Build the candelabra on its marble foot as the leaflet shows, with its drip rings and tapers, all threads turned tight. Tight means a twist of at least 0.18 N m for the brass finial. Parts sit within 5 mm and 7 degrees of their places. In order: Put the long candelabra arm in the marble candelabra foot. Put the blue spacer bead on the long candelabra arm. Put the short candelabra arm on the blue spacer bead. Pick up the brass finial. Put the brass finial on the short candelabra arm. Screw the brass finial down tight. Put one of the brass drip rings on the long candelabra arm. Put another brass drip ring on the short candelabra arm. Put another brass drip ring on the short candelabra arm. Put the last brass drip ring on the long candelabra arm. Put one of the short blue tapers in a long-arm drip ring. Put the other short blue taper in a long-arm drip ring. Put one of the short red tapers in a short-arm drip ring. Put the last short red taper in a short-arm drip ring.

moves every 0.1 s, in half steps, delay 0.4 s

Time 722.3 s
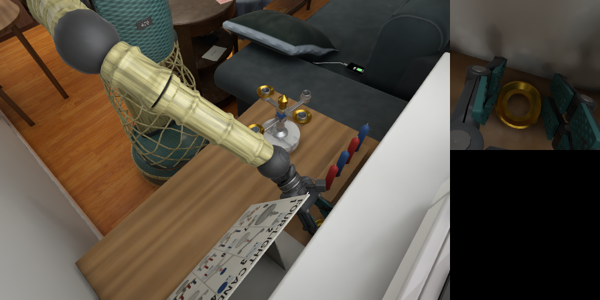C553 R553672316560560447433500425053e428560369

R480400542502490502500
R480400542502490502500e468402529
R480400542500490500500e469406533
R482402544500490500500e467410537
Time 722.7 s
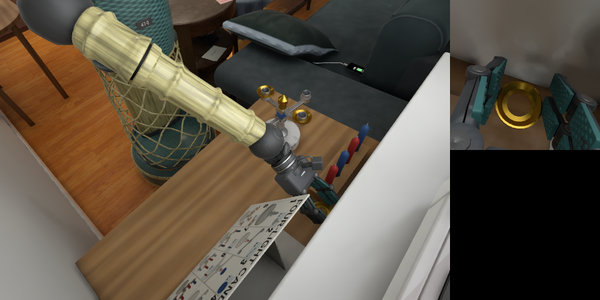C553 R549653323563559450438500422053e420541370

R482400544500490502500
R480400544500490502500
R480400544500490500500
R482404546502490500500
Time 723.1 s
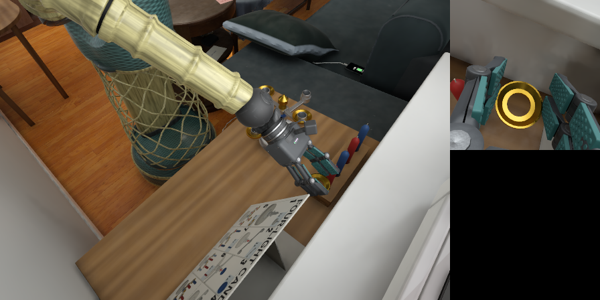C553 R544631332566559454443500418053e412521376

R484412550502490500500
R490432565500490502500
R495454583500492502500
R500478596500492500500e490468529
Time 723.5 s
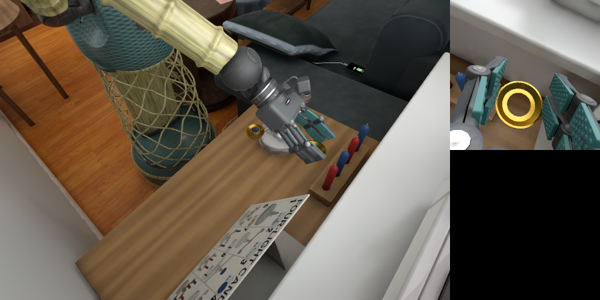C553 R540610342569560459450500414053e404503386

R503494604500490500500
R505500606500490500500
R507502608500490500500
R513514603500488500500
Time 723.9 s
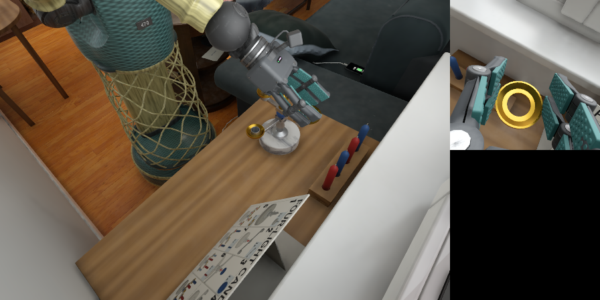C553 R537597357571560464455500411053e401492396

R518530593502490500500
R525552578502490500500e536536479
R530568572500490500500e548552472
R536578567500490500500e555564465
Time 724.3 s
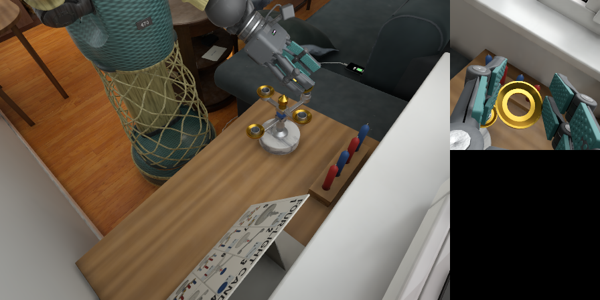C553 R538597381574560469462499408053e401490397

R538580563500490500500e557570467
R537580561500490498500e560572473
R535582561500490498500
R533578559500490500500
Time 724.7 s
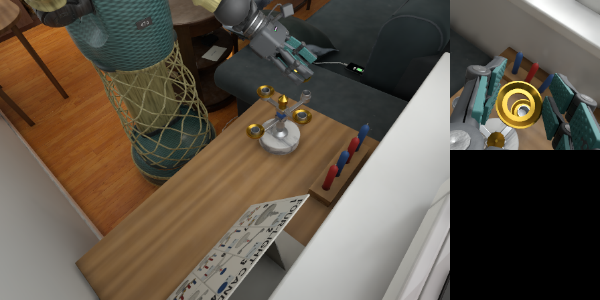C553 R543610398576560475469499405053e411500393

R529574552502492500500
R521558536502494500500
R512542523500496500500
R505520510
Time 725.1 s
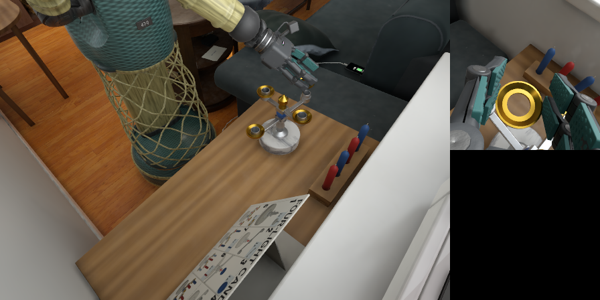C553 R551628411577560480476499403053e425516389

R500506504
hold
hold
hold
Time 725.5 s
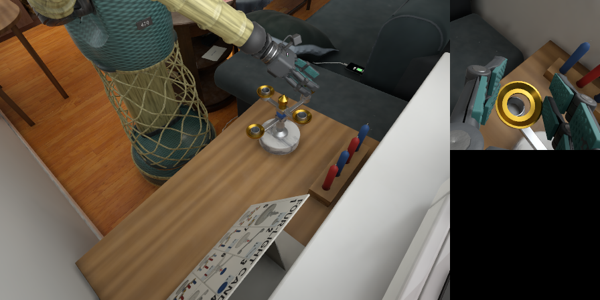C553 R555639418578560483479499402053e431525387

R502506498
R502512498
R502518498e506512497
R500520500e508514497
R500518502
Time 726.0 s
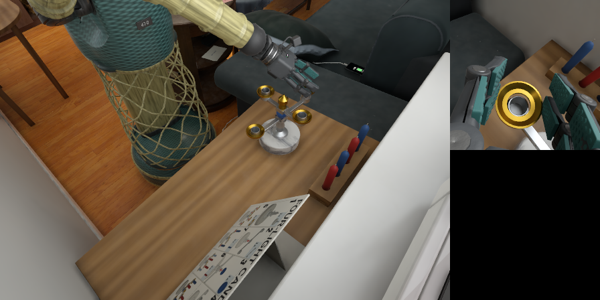C553 R555640419578560483479499402053e431525387

R500514500
R500508500
hold
hold
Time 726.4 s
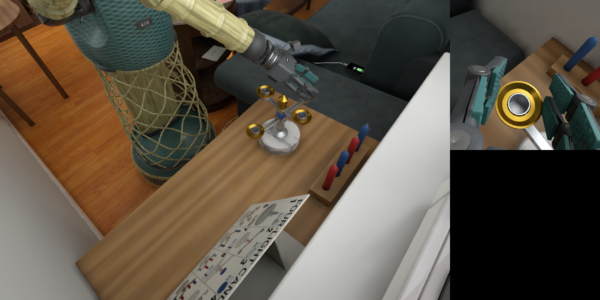C553 R556644418578560483479499402053e432528386

R500502500500498500517
hold
R500500500500500500500
hold
R498490500
